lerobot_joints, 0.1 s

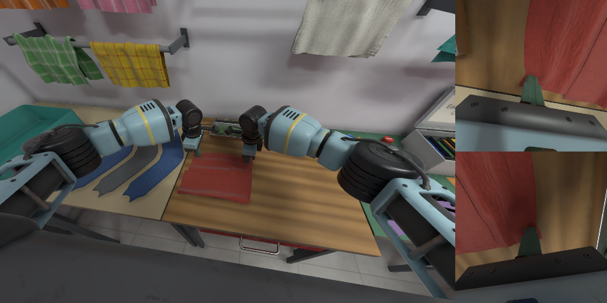R joints 103 4 -91 58 79 -81 -34, 585 -18 794, 0 -1 -100, 100 -2 0, 0. L joints 98 29 -83 74 75 -84 -46, 587 196 794, -1 0 -100, -100 1 1, 0. Torso joints 407. Base. Head 8 50. Camera 189 10 1308, 64 9 -77, 14 -99 0
{"right_j1.pos": 102.6, "right_j2.pos": 4.0, "right_j3.pos": -91.2, "right_j4.pos": 57.7, "right_j5.pos": 78.9, "right_j6.pos": -81.1, "right_j7.pos": -33.9, "right_grip.pos": 0, "left_j1.pos": 98.1, "left_j2.pos": 29.4, "left_j3.pos": -83.3, "left_j4.pos": 74.4, "left_j5.pos": 75.3, "left_j6.pos": -83.6, "left_j7.pos": -45.5, "left_grip.pos": 0, "t1.pos": 406.7, "forward.pos": 0.0, "left.pos": 0.0, "turn_left.pos": 0.0, "pan.pos": 8.0, "tilt.pos": 50.0}

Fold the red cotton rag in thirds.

{"right_j1.pos": 102.3, "right_j2.pos": 4.1, "right_j3.pos": -91.3, "right_j4.pos": 57.8, "right_j5.pos": 78.9, "right_j6.pos": -81.1, "right_j7.pos": -33.8, "right_grip.pos": 3, "left_j1.pos": 97.8, "left_j2.pos": 29.5, "left_j3.pos": -83.5, "left_j4.pos": 74.5, "left_j5.pos": 75.3, "left_j6.pos": -83.6, "left_j7.pos": -45.5, "left_grip.pos": 3, "t1.pos": 406.4, "forward.pos": 0.0, "left.pos": 0.0, "turn_left.pos": 0.0, "pan.pos": 8.0, "tilt.pos": 49.8}
